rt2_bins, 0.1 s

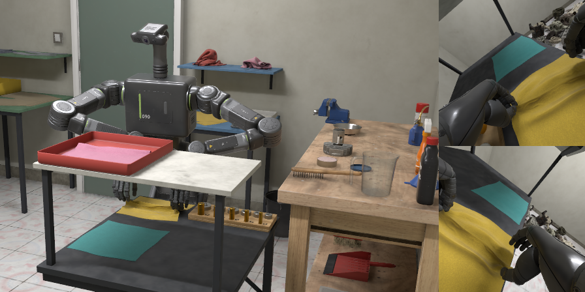R 377 2 46, 3 9 -100, 100 -7 3, 52, tips 15 13 124, 21 80 125, 4 81 125, -13 81 122, -28 83 109. L 402 196 37, 1 -10 -100, -99 14 -2, 0, tips 15 -48 120, 20 -58 126, 4 -55 125, -12 -50 122, -27 -52 110. Base. Camera 2230 745 767, -95 -20 -25, -22 98 3

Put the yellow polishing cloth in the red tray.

0 126 128 127 128 128 128 129 128 130 128 128 127 128 128 128 128 128 127 128 128 127 128 128 128 128 128 128 128 255 128 128 128 128 128 128 128 128 128 128 128 128 128 128 128 128 128 128
